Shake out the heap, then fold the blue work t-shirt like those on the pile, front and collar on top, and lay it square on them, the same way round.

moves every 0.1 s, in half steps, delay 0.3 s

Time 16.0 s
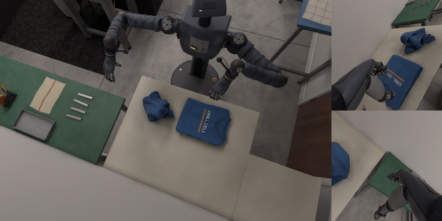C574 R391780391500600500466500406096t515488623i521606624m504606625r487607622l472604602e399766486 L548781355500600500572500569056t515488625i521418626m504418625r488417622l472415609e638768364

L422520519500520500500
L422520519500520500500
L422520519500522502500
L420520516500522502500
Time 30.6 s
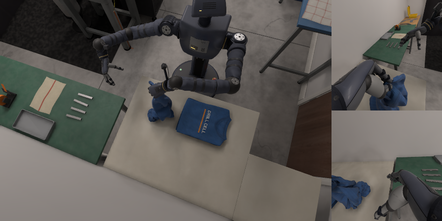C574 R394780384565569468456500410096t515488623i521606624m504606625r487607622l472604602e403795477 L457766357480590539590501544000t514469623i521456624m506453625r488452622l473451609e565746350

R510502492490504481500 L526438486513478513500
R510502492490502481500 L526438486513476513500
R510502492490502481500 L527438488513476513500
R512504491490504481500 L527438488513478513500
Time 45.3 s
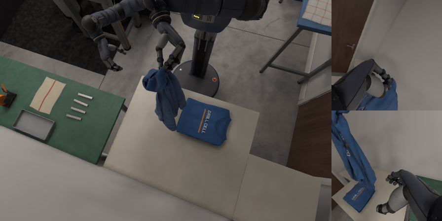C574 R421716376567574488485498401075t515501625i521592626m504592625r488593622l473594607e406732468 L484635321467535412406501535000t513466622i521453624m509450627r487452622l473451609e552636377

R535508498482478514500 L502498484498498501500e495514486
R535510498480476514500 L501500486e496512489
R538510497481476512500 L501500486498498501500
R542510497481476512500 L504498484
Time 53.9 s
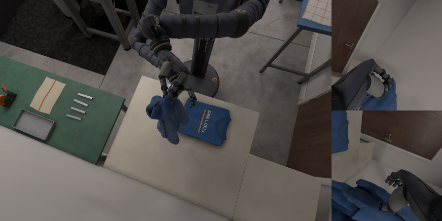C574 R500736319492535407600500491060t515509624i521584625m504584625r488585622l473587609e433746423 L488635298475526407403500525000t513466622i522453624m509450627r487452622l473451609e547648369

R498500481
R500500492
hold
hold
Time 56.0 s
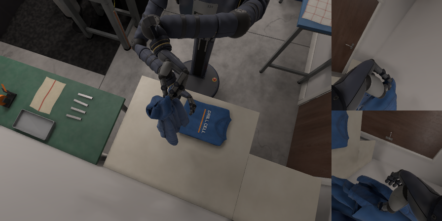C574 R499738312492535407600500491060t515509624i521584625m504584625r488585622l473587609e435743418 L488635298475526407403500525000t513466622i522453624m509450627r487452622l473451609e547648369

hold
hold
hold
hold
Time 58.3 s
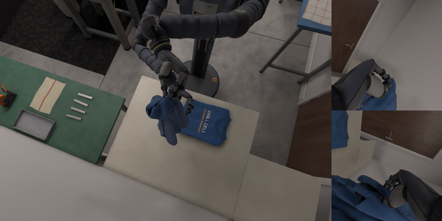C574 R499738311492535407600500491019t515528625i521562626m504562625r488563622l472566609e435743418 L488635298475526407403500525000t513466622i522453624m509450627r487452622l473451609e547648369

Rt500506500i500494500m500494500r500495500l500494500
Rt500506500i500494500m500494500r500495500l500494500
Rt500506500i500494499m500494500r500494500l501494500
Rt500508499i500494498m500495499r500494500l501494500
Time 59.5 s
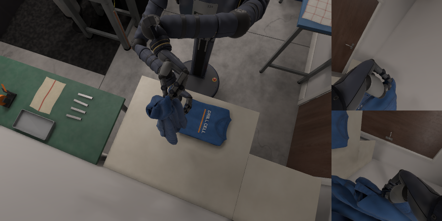C574 R499738311492535407600500491000t514538625i520551626m503550626r488547622l473549609e435743418 L488635298475526407403500525000t513466622i522453624m509450627r487452622l473451609e547648369

R502500499
R503500497
hold
R500502498
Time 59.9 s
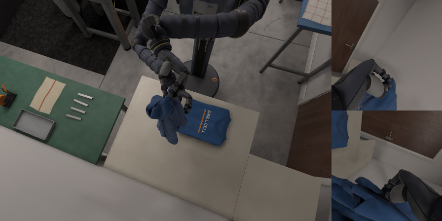C574 R499738311492535407600500491000t513540625i521551626m501550626r488547622l473549609e435743418 L487635298475526407403500525000t513466622i522453624m509450627r487452622l473451609e547648369

R500502498
R500500498
R500500498
R500502498
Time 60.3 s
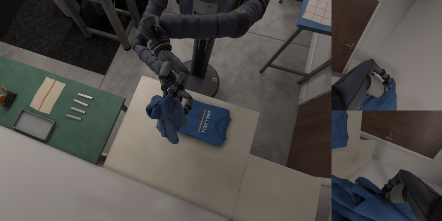C574 R500738310492535407600500491000t513540625i521551626m501550626r488547622l473549609e436743417 L488635298475526407403500525000t513466622i522453624m509450627r487452622l473451609e547648369

R501500496
hold
R500500498
R500502498
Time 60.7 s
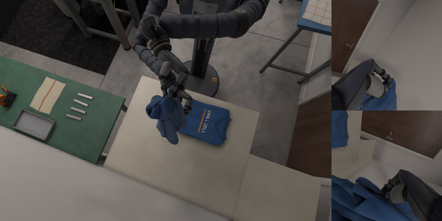C574 R500738310492535407600500491000t513540625i521551626m501550626r488547622l473549609e436743417 L487635298475526407403500525000t513466622i522453624m509450627r487452622l473451609e547648369

R501502496
hold
R499500498
hold
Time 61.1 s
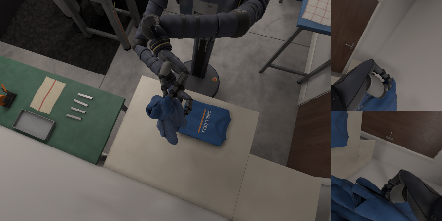C574 R500738309492535407600500491000t513540625i521551626m501550626r488547622l473549609e436742417 L488635298475526407403500525000t513466622i522453624m509450627r487452622l473451609e547648369

hold
hold
hold
hold
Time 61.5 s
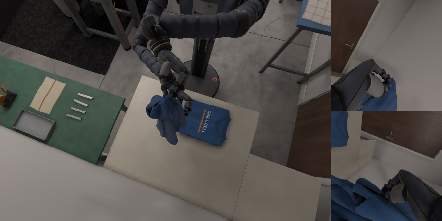C574 R499739308492535407600500491000t513540625i521551626m501550626r488547622l473549609e436742416 L487635298475526407403500525000t513466622i522453624m509450627r487452622l473451609e547648369

R496488507502500500500 L512500495500504498500
R489474514508500500500 L525502489503510497500
R480456522515502499500e482480496 L541502483507518497500
R477442527517504498500 L553504475509522498500
R474434531521504497500 L562506473509526496500e600498466
R470430532523502497500 L560508473509528496500e601502470
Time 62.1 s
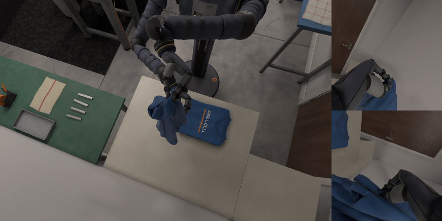C574 R497735310492538408600500491000t513540625i521551626m501550626r488547622l473549609e435741416 L490636297471528408405501531000t513466622i522453624m509450627r487452622l473451609e551648367

R470428532523502499500 L555506474510528494500e596508477
R468426530521504499500 L549508477510528494500
R471424526521506497500 L544510479510528494500
R474422523524506495500 L539510482510526494500
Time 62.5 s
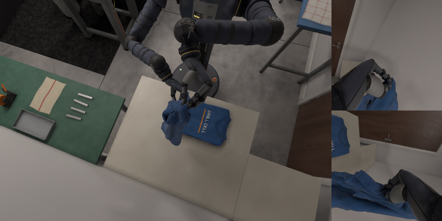C574 R491721317490553415599500489000t513540625i521551626m501550626r488547622l473549609e430732414 L503637291455535418413501549000t513466622i521453624m509450627r487452622l473451609e572648359

R477424521522508495500 L537510484507524496500
R478422522520512494500 L534510485505522495500
R479422520520514494500 L534512487506520493500
R479420520520514494500 L531512489506520493500e547514501
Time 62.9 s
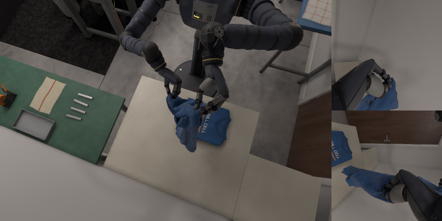C574 R485705323489566426599499484000t513540625i521551626m501550626r488547622l473549609e426719409 L511640287441543432424501566000t513466622i521454624m509450627r487452622l473451609e590652356

R479420518520514494500 L527514488506522493500e545514502
R480418516520514494500 L527514488504522493500e540516503
R482420516522514495500 L525514489504520493500
R484418515520514494500 L523516491506520493500
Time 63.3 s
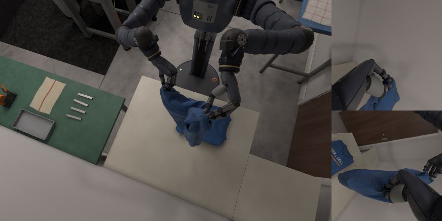C574 R480688328485577438597498474000t513540625i521551626m501550626r488547622l473549609e426705405 L518643284433549444436501577000t513466622i521454624m509450627r487452622l473451609e601656355

R485422511517514496500 L518516492505520495500
R486430509517512496500 L514514495505518495500
R490444508513510497500 L509508498503514497500
R493460504509508498500 L504506499503510497500
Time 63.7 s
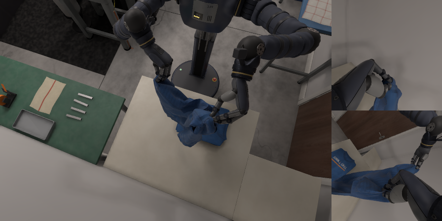C574 R476670332483586452593499464000t513540625i521551626m501550626r488547622l473549609e429689401 L523647282428554457449501586000t513466622i521454624m509450627r487452622l473451609e608659356

R495480503 L502504500
hold
hold
hold
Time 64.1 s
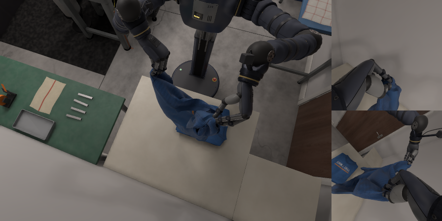C574 R474660333482591462591500458000t513540625i521551626m501550626r488547622l473549610e433677400 L525649282426557465457500590000t513466622i521454624m509450627r487452622l473451609e611662356

hold
hold
R502494500 L499500504500502498500t505472488
R501490502502502499500 L497504503501502496500t504480493i498507496m496504496r499493502l497493502
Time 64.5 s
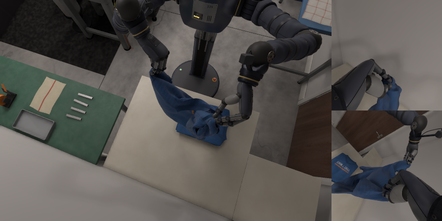C574 R474660333482591462591500458000t513540625i521551626m501550626r488547622l473549610e433676400 L525650282426557465457500590000t513466622i521454624m509450627r487452622l473451609e612662356

R501484502502504499500 L495506505502504492500t502507502i500480504m496485501r498474504l495476503
R501478502502506499500 L493508504504506491500t502529502i501460503m499460500r498459501l498462499
R501474504502506499500 L493506504505506489500t502534502i501460501m499459499r500465498l501469497
R501474504502506499500 L492506506505506487500t500527500i500477498m499474497r502480497l502482496
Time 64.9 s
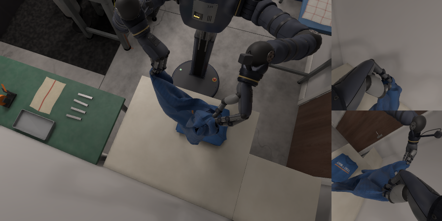C574 R474658334482591463590500457000t513540625i521551626m501551626r488547622l473549610e434675400 L524650282427559466458500591000t513465622i520452625m506448627r487447623l471446611e611662356

R501470504502508499500 L495508505505506487500t500512500i500488498m499491498r502492498l503490497
R501468504504508499500 L497508505505508489500t500504500l502494498
R501468504502508499500 L499506504505508489500i500496499
R501470504502510499500 L501504504505510489500
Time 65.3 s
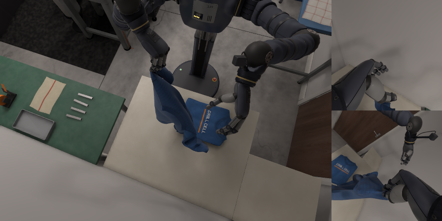C574 R474653334481592466588500453000t513541625i521551626m501551626r488548622l473549609e436671400 L523652283431567472463500593075t515499625i521411626m504407626r487407623l470409609e609661355

R501470506502510499500e508468508 L501502504502510490500
R501472506502508499500e505466512 L501502504502508492500
R501476504502508499500e503472513 L501502502502506492500
R499484504e502480509 L501500502501506494500
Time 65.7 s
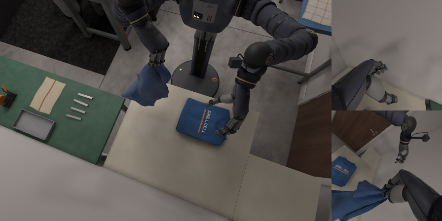C574 R474647335481593470585500447000t513541625i521551626m501551626r488547622l473549609e439664400 L523654284435573479469500595080t515501625i521406625m504406625r487406622l472405607e607660355

R500490502500502498500 L500500502
hold
R502498500500500500500
hold
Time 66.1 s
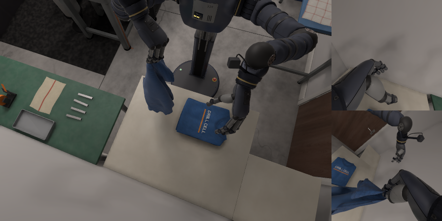C574 R474642336480594472582500443000t513541625i521551626m501551626r488547622l473549609e440658402 L523654285438577483474500597080t515501625i521406625m504406625r487406622l472405607e606659355

hold
hold
hold
R500498502 L499498504
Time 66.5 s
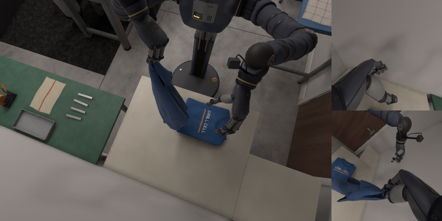C574 R474642336481594472582500443000t513541625i521551626m501551626r488547622l473549609e440658403 L523654285438577483474500597080t515501625i521406625m504406625r487406622l472405607e606659355

hold
hold
hold
R500496502503504497500 L508500502500500502500
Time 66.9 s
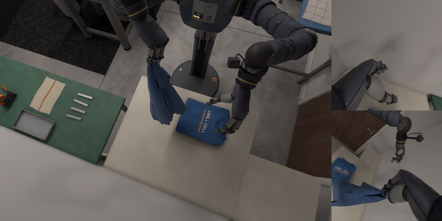C574 R474642336480594472582500443000t513541625i521551626m501551626r488547622l473549609e440658403 L523654285438577483474500597080t515501625i521406625m504406625r487406622l472405607e606659355

R500490502506508493500e502486509 L516502502499502504500
R500486502509510490500e501476513 L524506504499506504500
R500482502510514486500e506476510 L530510505501508506500
R499478504512518484500e510474511 L533514508500508508500
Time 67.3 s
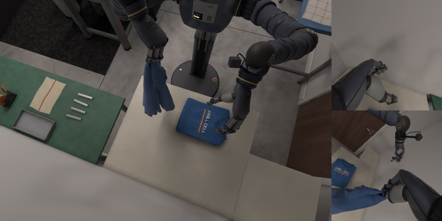C574 R474642336482595474581499441000t513541625i521551626m501551626r488547622l473549609e440658403 L524654285437576483474500597080t515501625i521406625m504406625r487406622l472405607e607660355

R499478504514520483500e513470513 L534516506498508508500
R498478501514520483500e515470514 L534520506498508508500
R496480501512518482500e514472511 L531526507500508510500
R495480503513518480500e514478510 L529526509500510510500
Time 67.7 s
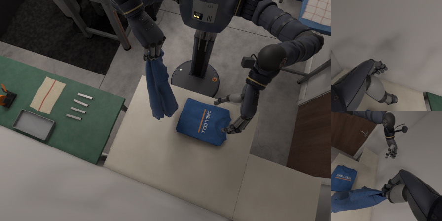C574 R474638337490598484573497432000t513541625i521551626m501551626r488547622l473549609e442652405 L530657287433573486480500598080t515501625i521406625m504406625r487406622l472405607e614664356

R495480503513520480500e518482504 L527530508500510508500
R497482503514520483500e520482503 L524532510500508508500
R497482503514518483500t507536481 L524534510498508508500
R495484503514518483500 L524536510498508508500
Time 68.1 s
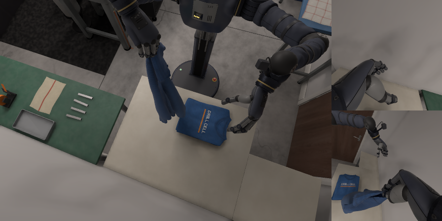C574 R474634338503600495562495422000t513541624i521551626m501551626r488547622l473549609e445646407 L537662288427568490486499599080t515501625i521406625m504406625r487406622l472405607e624671358

R495484503514520483500 L522538511500508508500
R495484503512520482500 L518540512500510508500
R495486503512520482500 L516540512498510510500e534526522
R495488503512520482500 L513540513500508510500e530522521
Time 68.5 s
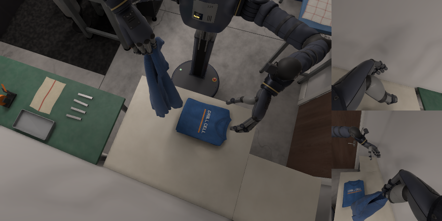C574 R473630338516599505549496413000t513541624i521551626m501551626r488547622l473549609e449642408 L542670290422563494492500600080t515501625i521406625m504406625r487406622l472405607e632678362

R495490503510520484500 L511542513500508508500e528524521
R495490503506520485500 L511548513502510511500e526526520
R493490504501520486500 L509550512501510513500e524526520
R493490504499522485500 L507556514503510513500e526528522
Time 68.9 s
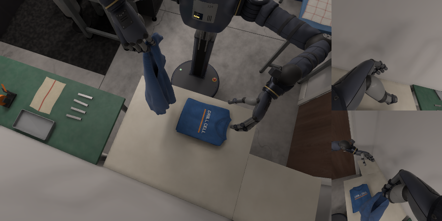C574 R473627339531595511535499406000t513541624i521551626m501551626r488547622l473549609e452640409 L545679293418557499499500600080t515501625i521406625m504406625r487406622l472405607e640684366

R495490505499522485500 L507560516503512513500e524526522
R497490505499522485500 L507566514503512513500
R497490505499522485500 L507570514503510513500
R497490505501522486500 L505574514501510513500
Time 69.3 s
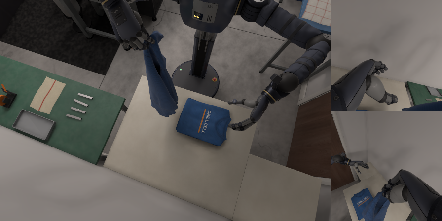C574 R472625339542590506519497402000t513541624i521551626m501551626r488547622l473549609e445643410 L546690296413549507507499600080t515501625i521406625m504406625r487406622l472405607e645690371

R497492505501522486500 L503578513501510513500
R497494505499522485500 L503584515503512515500
R495492505499522487500 L500588516503512513500
R495492505499522487500 L498590516503510513500
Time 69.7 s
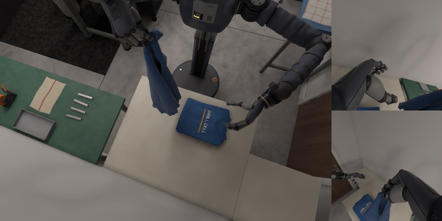C574 R472623340552585498502497400000t513541624i521551626m501551626r488547622l473549609e438647412 L547706300410540515515498599080t515501625i521406625m504406625r487406622l472405607e649696375

R497492505499520485500 L496592516501510513500
R497494505501522486500 L496596516501510513500
R497496505501522486500 L494598517503512513500e479588511
R497496505499520487500 L494596517503510513500e471602518
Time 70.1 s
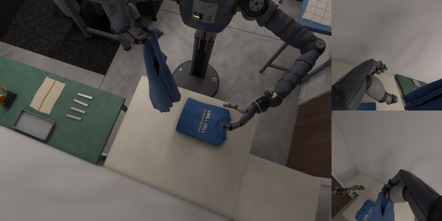C574 R471621341560579488485496401000t513541624i521551626m501551626r488547622l473549609e432650414 L547725303407530523523498597080t515501625i521406625m504406625r487406622l472405607e649705377

R495496503498518489500e484502515 L494590517502508511500e466600523
R497496503500514492500 L495570513500506508500e466578521
R499498506501510494500 L495548511501504506500e474554516
R499498504501506496500 L496526507e486528509
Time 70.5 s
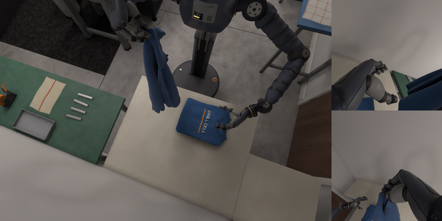C574 R471620341565573478469499405000t513541624i521551626m501551626r488547622l473549609e428652417 L546746307407521530531499595080t515501625i521406625m504406625r487406622l472405607e644724379

R500500500
hold
hold
hold
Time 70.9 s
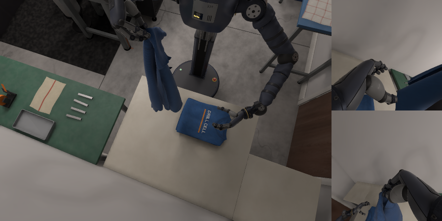C574 R470620341566571474463501407000t513541624i521551626m501551626r488547622l473549609e426652418 L545755309407517533533500594080t515501625i521406625m504406625r487406622l472405607e639736383

hold
hold
hold
hold
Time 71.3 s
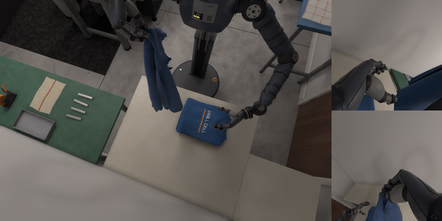C574 R471620341566571474463501407000t513541624i521551626m501551626r488547622l473549609e426652418 L545755309407517533533500594080t515501625i521406625m504406625r487406622l472405607e639736383

hold
hold
hold
hold
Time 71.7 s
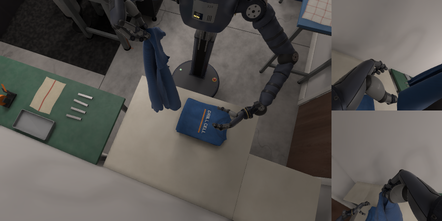C574 R471620341566571474463501407000t513541624i521551626m501551626r488547622l473549609e426652418 L545755309407517533533500594080t515501625i521406625m504406625r487406622l472405607e639736383

hold
hold
hold
hold
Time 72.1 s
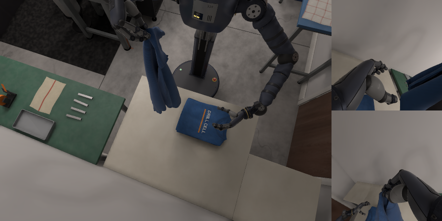C574 R471620341566571474463501407000t513541624i521551626m501551626r488547622l473549609e426652418 L545755309407517533533500594080t515501625i521406625m504406625r487406622l472405607e639736383

hold
hold
hold
hold
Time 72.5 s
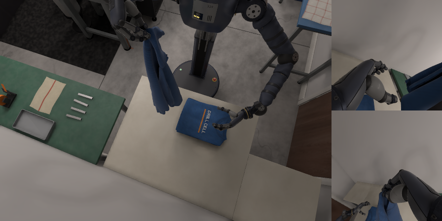C574 R471620341566571474463501407000t513541624i521551626m501551626r488547622l473549609e426652418 L545755309407517533533500594080t515501625i521406625m504406625r487406622l472405607e639736383

hold
hold
hold
hold
hold
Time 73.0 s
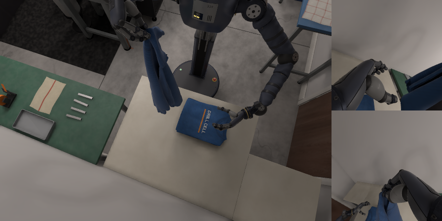C574 R471620341566571474463501407000t513541624i521551626m501551626r488547622l473549609e426652418 L545755309407517533533500594080t515501625i521406625m504406625r487406622l472405607e639736383

hold
hold
hold
hold
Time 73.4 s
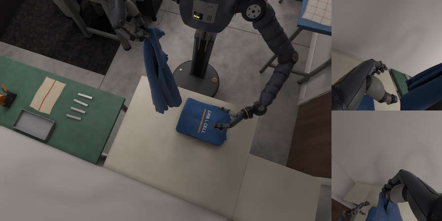C574 R471620341566571474463501407000t513541624i521551626m501551626r488547622l473549609e426652418 L545755309407517533533500594080t515501625i521406625m504406625r487406622l472405607e639736383

hold
hold
hold
hold
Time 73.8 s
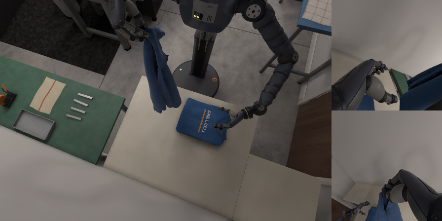C574 R471620341566571474463501407000t513541624i521551626m501551626r488547622l473549609e426652418 L545755309407517533533500594080t515501625i521406625m504406625r487406622l472405607e639736383

hold
hold
hold
hold
